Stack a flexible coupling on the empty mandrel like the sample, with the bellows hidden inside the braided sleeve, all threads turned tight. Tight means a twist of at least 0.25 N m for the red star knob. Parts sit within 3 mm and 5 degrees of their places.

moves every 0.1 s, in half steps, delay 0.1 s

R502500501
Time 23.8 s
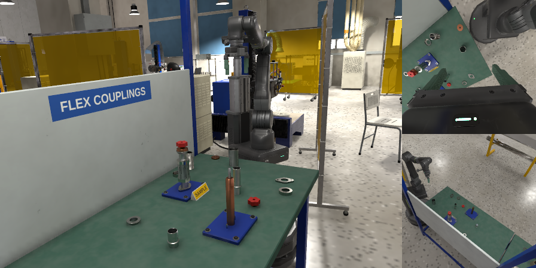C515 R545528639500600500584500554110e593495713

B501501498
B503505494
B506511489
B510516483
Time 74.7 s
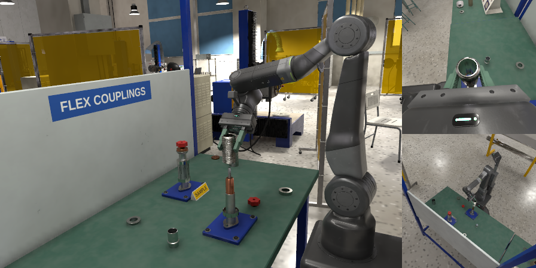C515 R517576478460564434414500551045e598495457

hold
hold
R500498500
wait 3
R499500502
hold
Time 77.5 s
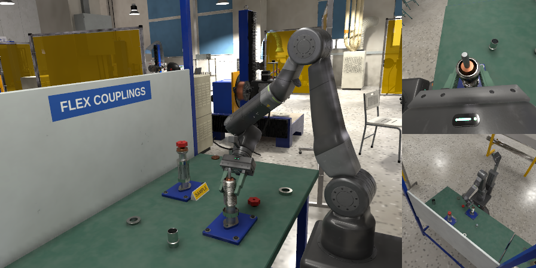C515 R517615478461564434414501551045e578500473

R503534499500500500525
R501516498
hold
hold
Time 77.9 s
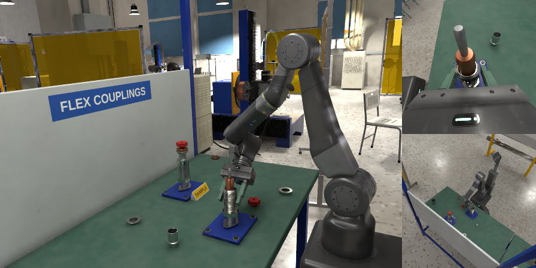C515 R517621478461564434414501551065e571503479

R503498503
R514492522
R526488542
R538484563500502500500
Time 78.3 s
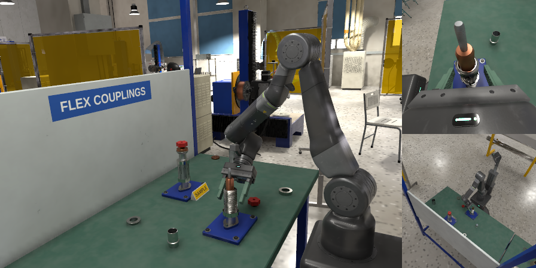C515 R518621480461564434414501551070e572503479

R543482580500504500505
R539482593500508500500
R532486601500512500500
R525492609500520500500
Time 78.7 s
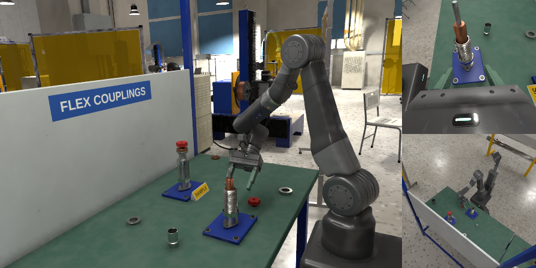C515 R527616500458564436417500555075e577504486

R516496617500526500500
R510498621500528500500
R509498623502528501500
R509496625502530501500
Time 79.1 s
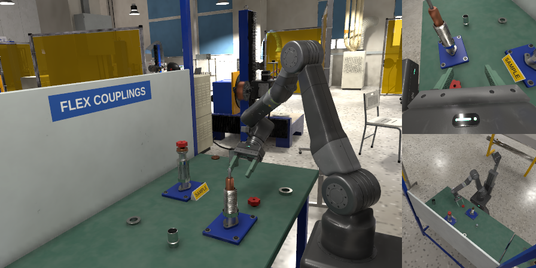C515 R530616524448564443427501568075e580508497

R509496625500530500500
R509498623500530500500
R509498623502530501500
R509496625503530499500
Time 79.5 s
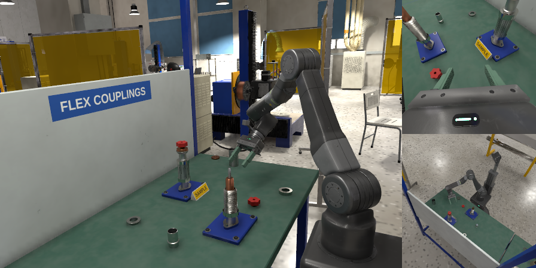C515 R533615556435564458446501584075e583514510

R509496625503530499500
R509496625502530501500
R509496625500532500500
R509498625500532500500
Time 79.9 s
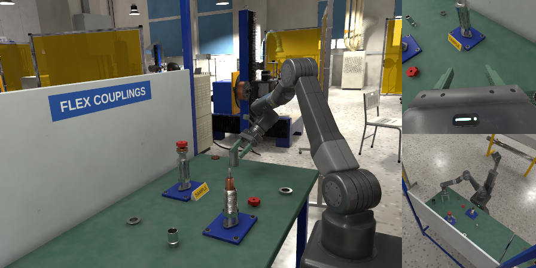C515 R534615581429564472464500593075e586522521

R509496625502530501500
R511496624502530501500
R511496620502530501500
R508496602502526501500
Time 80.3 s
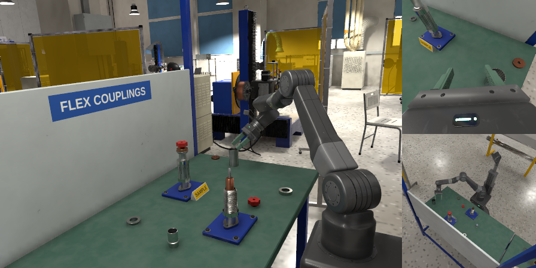C515 R537614609425565489486501599075e588532532

R504496577502520501500
R501496547502512501500
R499498521502506501500
hold
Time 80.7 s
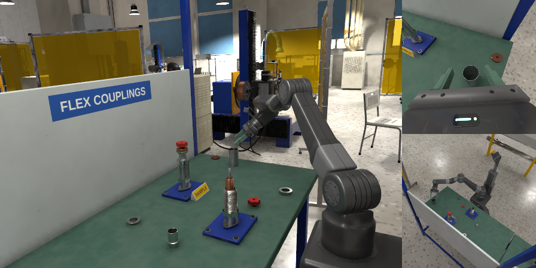C515 R539614628424565500501500600075e588541539

hold
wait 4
R501496496
hold
R501496496
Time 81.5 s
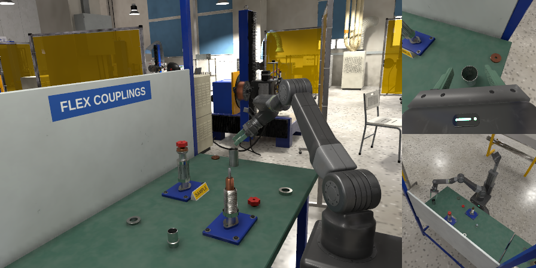C515 R538614628424564501502500600075e588541539

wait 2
R489514496
R478532497
R480552497
R489564496
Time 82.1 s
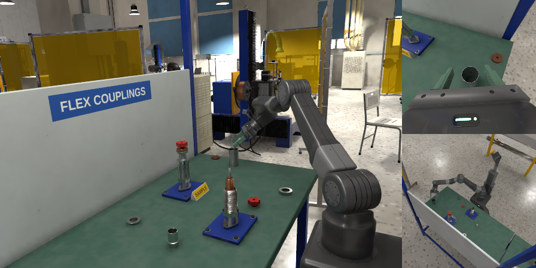C515 R537617627424564501502500600075e587542540

R497564497
R501556498
R501536496
R501518496
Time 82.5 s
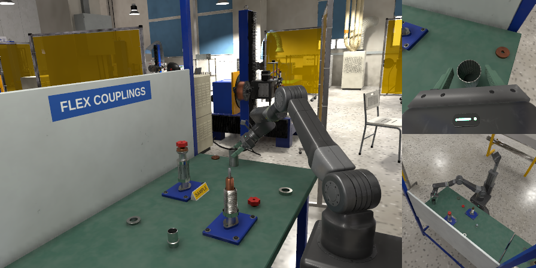C515 R534632628424564501501500600075e585549544

R501504498
R501500498
hold
hold
R501498498500500500470
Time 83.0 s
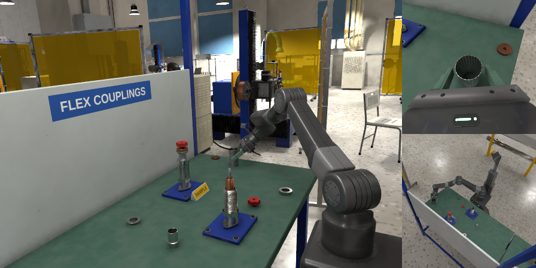C515 R534635627424564501502500600075e585550545

hold
hold
hold
hold
hold
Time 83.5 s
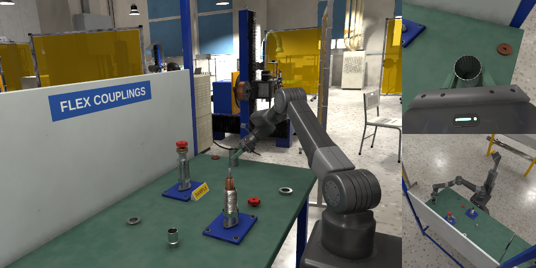C515 R534635627424564501502500600049e585550545

R501492496
R500472494500500500495
R498448487500498500500
R494434460502492501500
R492434430500486500500
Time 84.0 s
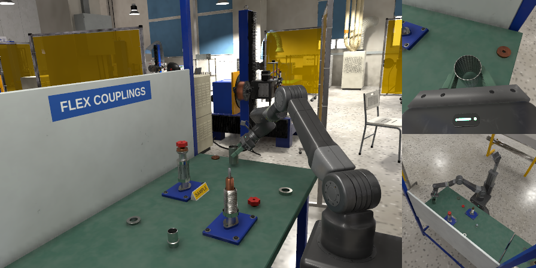C515 R534629626424564501501500600049e585546543

R488440403500482500500
R487448388500478500500
R485450381500476500500
R485452381498474499500
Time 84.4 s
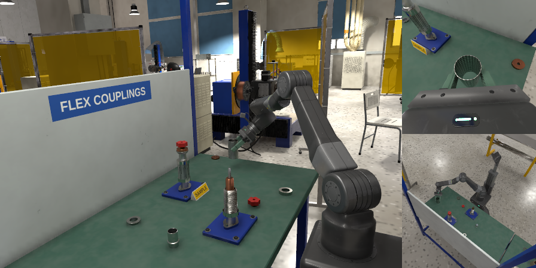C515 R532616607424564492488499599049e585531531

R485452379498474499500
R485452379500474500500
R485450379500476500500
R485450379497476501500
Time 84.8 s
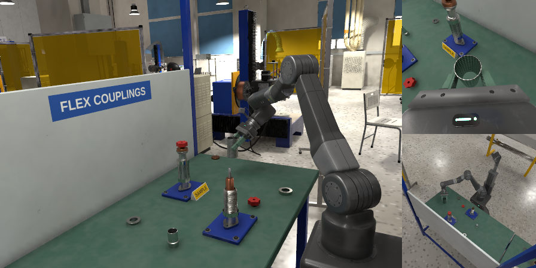C515 R529606581427565478470499595049e585517515

R485452381499474502500
R485452381500474500500
R485452379498476499500
R487452380498476499500
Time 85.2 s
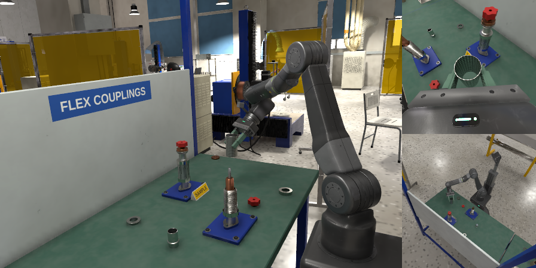C515 R525596555432564464453500588049e585507499

R487452382500474500500
R485452379500474500500
R485454379500474500500
R487458380500476500500
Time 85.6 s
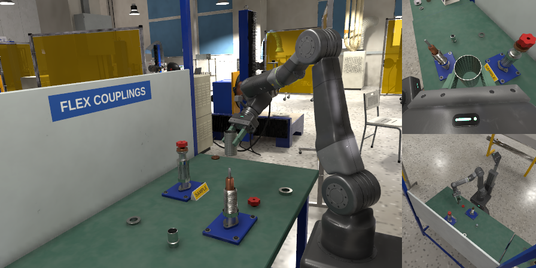C515 R523585529440564452438500578049e588500481

R488460378500476500500
R486462377497474501500
R485470379497474501500
R487480382500476500500
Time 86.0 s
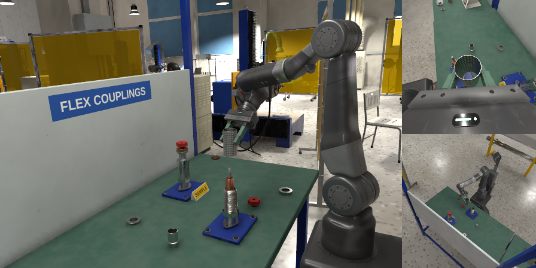C515 R520577502450564442424500565049e593496465

R489492399500480500500
R492504423498484499500
R494510456498490499500
R497508482
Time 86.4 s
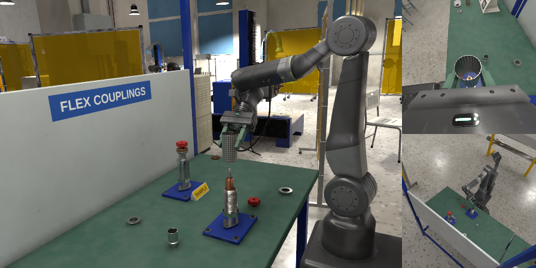C515 R518575480460564435415500553049e598495457

R499504496500498500500
R501500498
hold
hold
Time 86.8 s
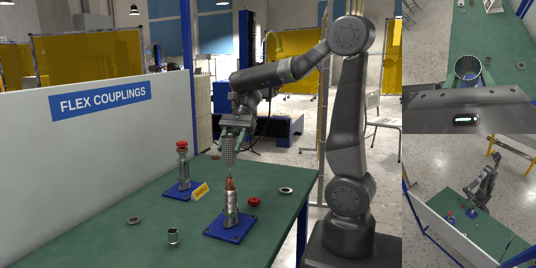C515 R517576478461564434414500551049e598495457

hold
hold
R501500503
hold
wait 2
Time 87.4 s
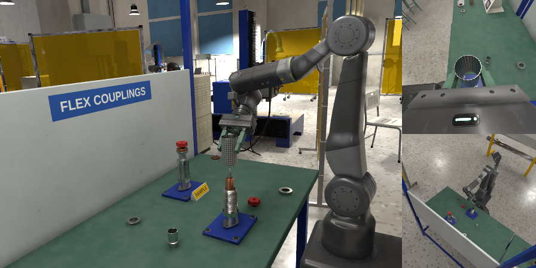C515 R517577478461564434414500551049e598495457

R500524500
R500550500
R498572499
R500588500
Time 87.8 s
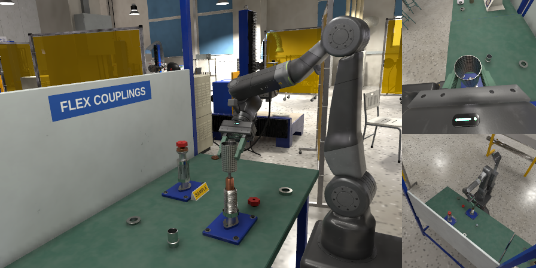C515 R517584478461564434414500551049e596495459

R500596500
R500596500
R500592500
R502584501
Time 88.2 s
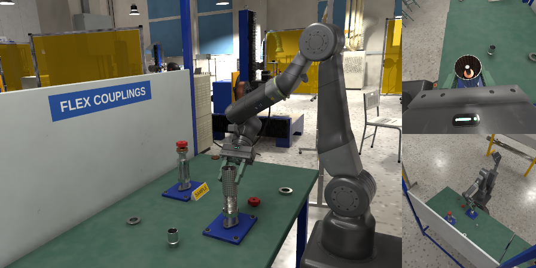C515 R517603478461564434414500551049e584498468

R503564499
R503544499
R503530499
R500520500
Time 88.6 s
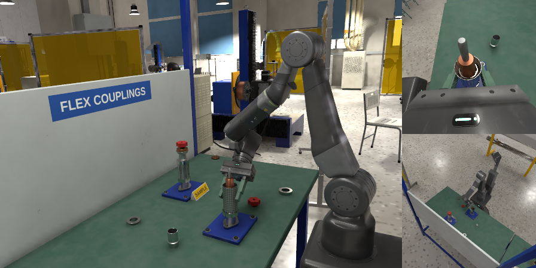C515 R517618478461564434414500551049e574502477

R501510498
hold
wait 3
R503498499500500500525
hold
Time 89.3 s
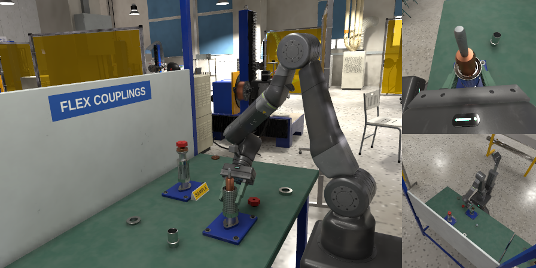C515 R517621478461564434414500551049e572503478

hold
hold
R500500500
hold
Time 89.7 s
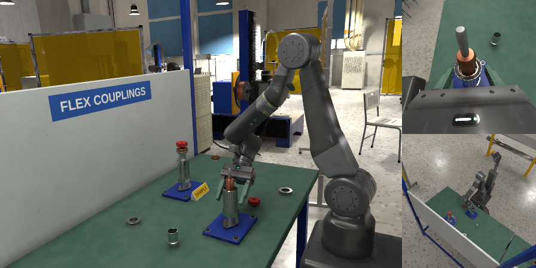C515 R517621478461564434414500551074e572503478

R507496511
R522490530
R535486552
R548486571
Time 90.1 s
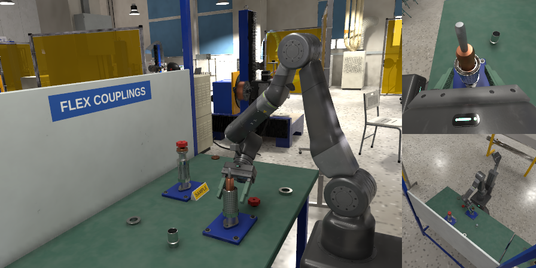C515 R519620481461564434414500551074e573503480

R558490578500502500506
R568496582500504500500
R577508578500506500500
R586518577500506500500
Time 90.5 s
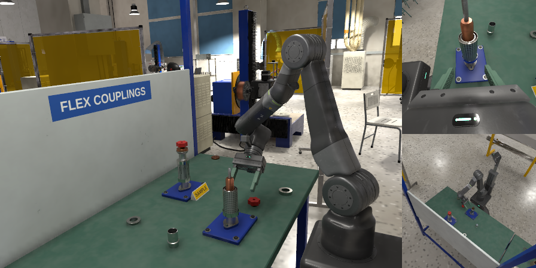C515 R531618499460564435415500552080e578504487

R591526575500508500500
R594530573500508500500
R595530574501508498500
R595530574503508499500
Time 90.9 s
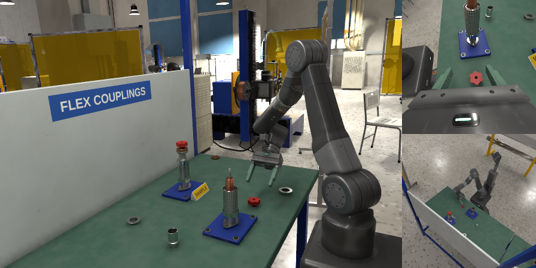C515 R551623516456564437418500557080e585508500

R594530571502508501500
R592530573500508500500
R583526566501508498500
R569522552501506498500
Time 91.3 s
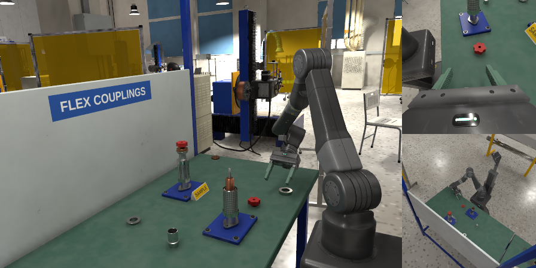C515 R569628531452564440422499562080e595515515

R547516535501504498500
R523510518
R508502507
R502500501
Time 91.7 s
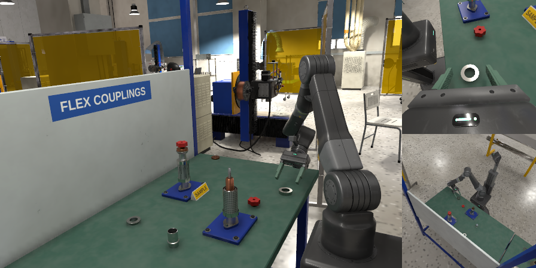C515 R583633542450564442424500565080e601520521

R501500498500502500500
hold
hold
hold
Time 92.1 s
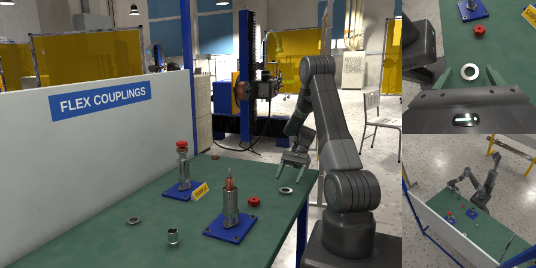C515 R583633542450564442425500566080e601520522

R499498497
hold
R499498497
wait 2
R491514489
R484530480
R487538483
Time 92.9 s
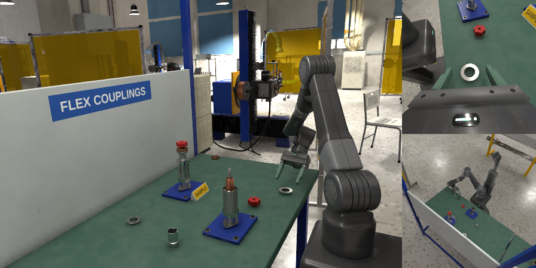C515 R582634541450564442425500566080e600520522

R493538489
R497530495
R499518497
hold
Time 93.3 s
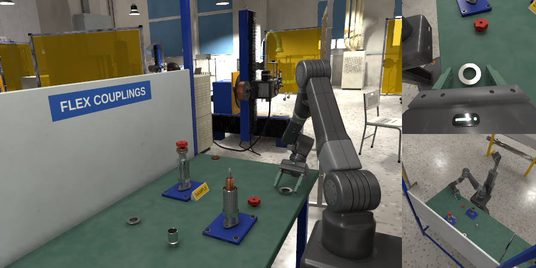C515 R580642539449564442425500566080e599524526

hold
R501500498
hold
hold
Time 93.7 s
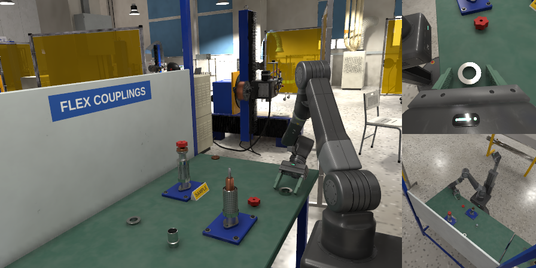C515 R580643539449564442425500566080e599525527

hold
R500498500502500501460
R500498500502500501460
R499498497500500500460
hold
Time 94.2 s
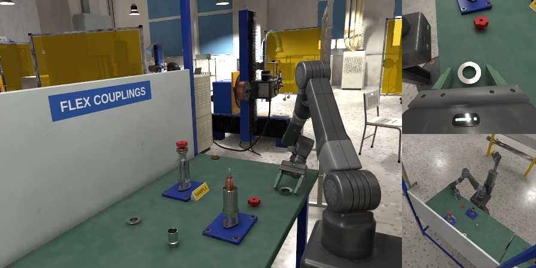C515 R580643539449564443425500566080e599525527

hold
R501500498500500500460
R501500498500500500490
R501500498500500500490
R499486497500500500490
R497462497
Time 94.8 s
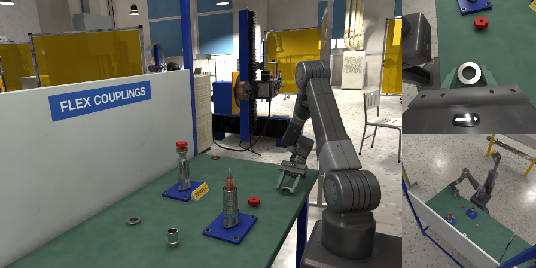C515 R580643539449564442425500566054e599525527

R484438484500498500500
R465422465500496500500
R448418447500494500500
R435424436500494500500
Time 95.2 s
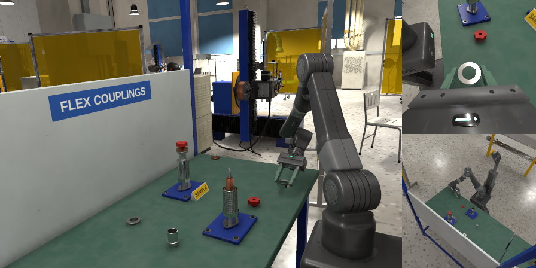C515 R576631535450564442424500565054e597516517

R428428432500494500500
R427430429499494502500
R427430429497494501500
R427430429
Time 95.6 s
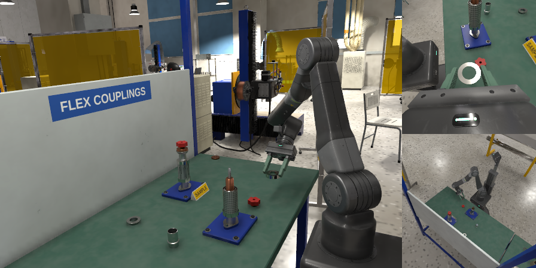C515 R561615521453565440421500561054e592505496

R427430429499494502500
R425432429499494502500
R423434428500494500500
R423436426500494500500
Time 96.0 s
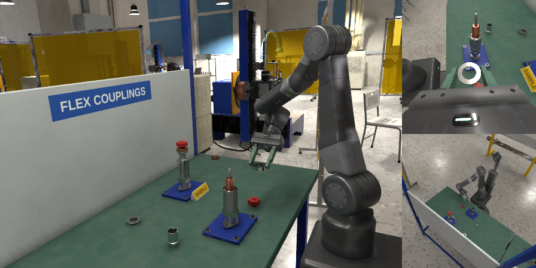C515 R545600505456565438418500558054e591498476

R423440426499494502500
R421444427497494501500
R425460433497494501500
R437480443499496502500
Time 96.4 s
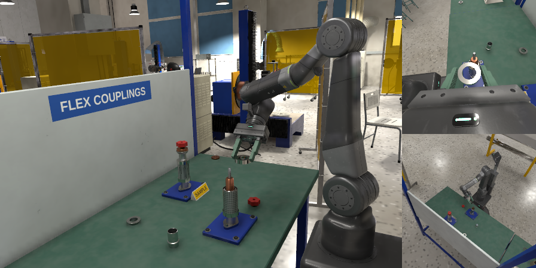C515 R528587488460565435415501553054e595496462

R456496460499498502500
R478504482
R493506496
hold
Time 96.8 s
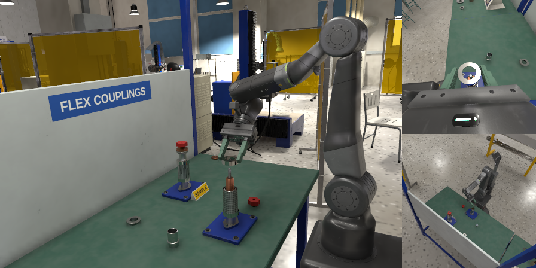C515 R518585479461564434414500551054e595495460

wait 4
R502500501
hold
hold
R500500500
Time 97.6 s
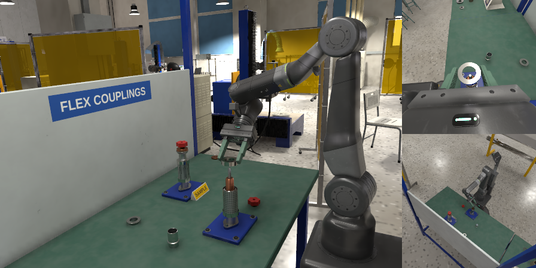C515 R518585479461564434414500551054e594496460

hold
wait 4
R499524497
R499552497
R498576499
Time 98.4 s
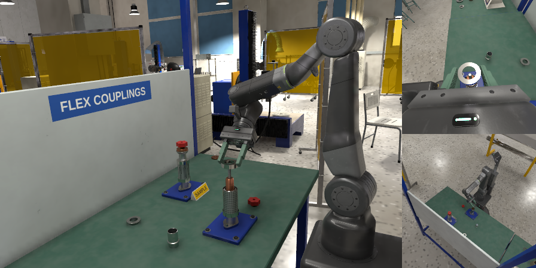C515 R518589479461564434414500551054e593496461

R500584500
R501572498
R503552499
R502534501
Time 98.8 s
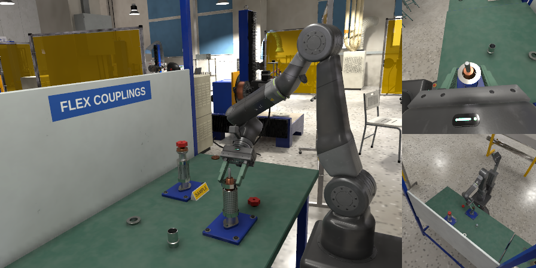C515 R518606479461564434414500551054e583498469

R500522500
R501512498
hold
hold
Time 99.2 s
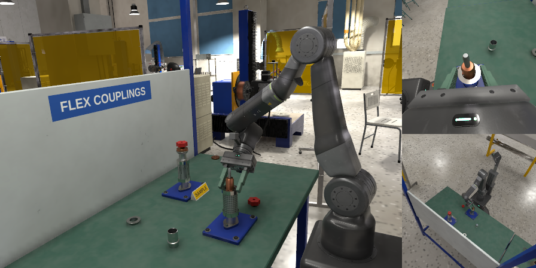C515 R518610479460564434414500551054e579500472

R501500498501500498525
hold
hold
hold
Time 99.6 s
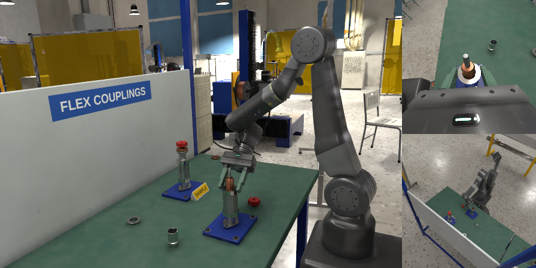C515 R518610479461564434414500551054e580499472

hold
hold
R500484500
R500458500
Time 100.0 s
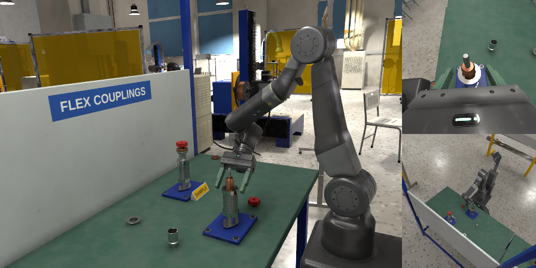C515 R518610479461564434414500551079e579499472

R501434498
R501418498
R495422496
R489440494
